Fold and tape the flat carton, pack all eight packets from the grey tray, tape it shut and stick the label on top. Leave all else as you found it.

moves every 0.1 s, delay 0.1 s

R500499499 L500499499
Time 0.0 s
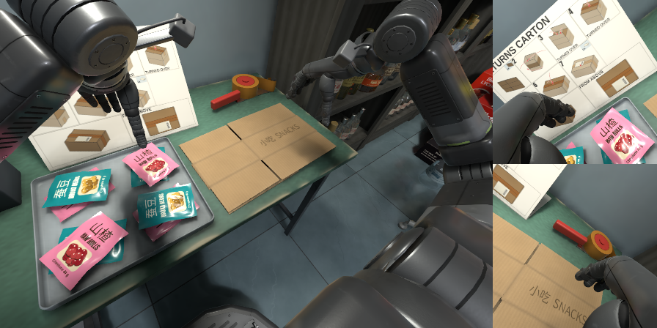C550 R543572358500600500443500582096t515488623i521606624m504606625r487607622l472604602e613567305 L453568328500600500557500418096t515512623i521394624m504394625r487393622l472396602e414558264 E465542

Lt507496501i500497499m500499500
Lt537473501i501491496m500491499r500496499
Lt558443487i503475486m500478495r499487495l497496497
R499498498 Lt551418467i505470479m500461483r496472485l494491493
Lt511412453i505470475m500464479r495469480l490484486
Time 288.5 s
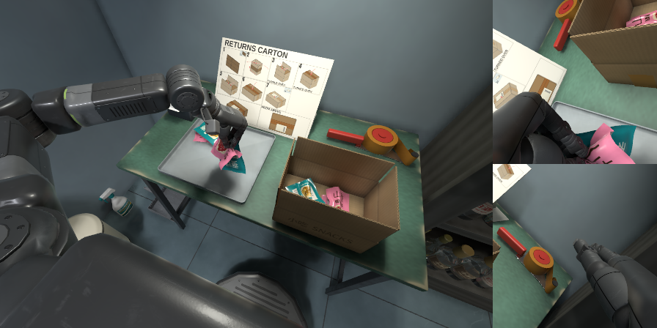C554 R624589295504596528512472595030t556604575i527644597m504654602r483645598l460623585e627540182 L491612351489599498409489461000t509466625i520455624m503450627r487452622l472451609e399563320 E522553

L524461490499519502500
L524462490499520502500e526487519
L524462491499520502500
L524463490499519503500
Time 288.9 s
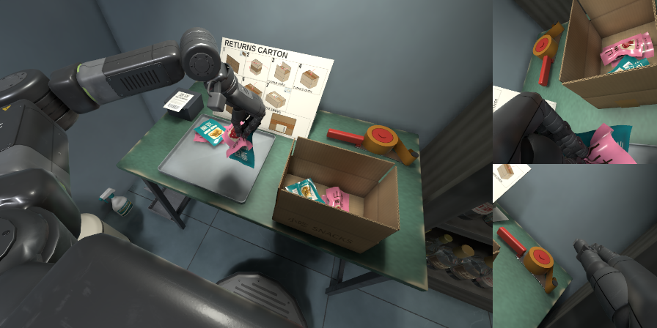C554 R624590295504596528512472595030t556604575i527644597m504654602r483645598l460623585e627540182 L500597347486599500402486488000t509466625i520455624m503450627r487453622l472451609e409558328 E522553

L528468488499517502500
L534476486500515502500
L542485483500512502500
L548492481500510501500e549493515
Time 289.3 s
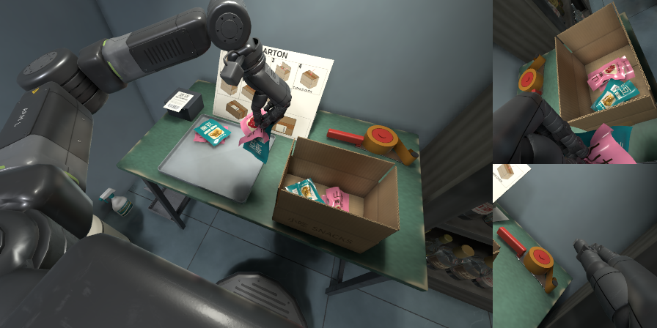C554 R624590295504596528512472595030t556604575i527644597m504654602r483645598l460623585e627540182 L512587342483599503402483508000t509466625i520455624m503450627r487453622l472451609e420555333 E522553

L551498479500508501500e551494512
L553500478500508501500e553496508
L553501477500507500500e555497505
L553501477500507500500
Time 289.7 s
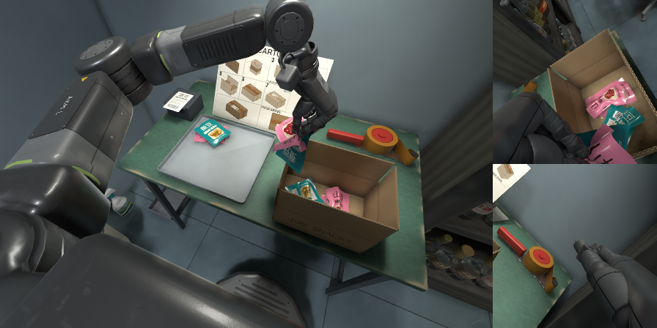C554 R624590295504596528512472595030t556604575i527644597m504654602r483645598l460623585e627541182 L533587334481598504404481520000t509466625i520455624m503450627r487453622l472451609e441553338 E522553

L552502477500507500500
L552499478500507500500
L550503478500507500500
L547506480500506500500
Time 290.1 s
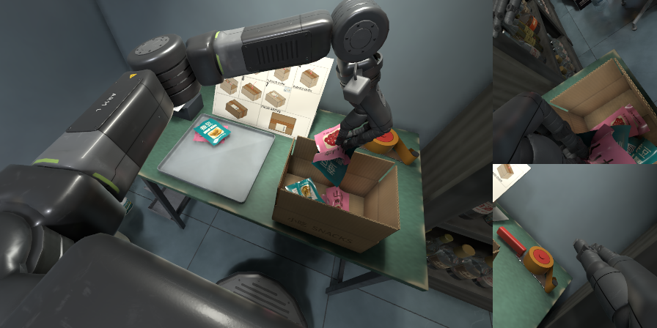C554 R624589295504596528513472595030t556604575i527644597m504654602r483645598l460623585e627540181 L558587323481598506407480531000t509466625i520455624m503450627r487453622l472451609e470551336 E522553

L537514484500505500500e538503487
L526523488500503500500e527509489
L513534494e512515494
L504542497500501499500
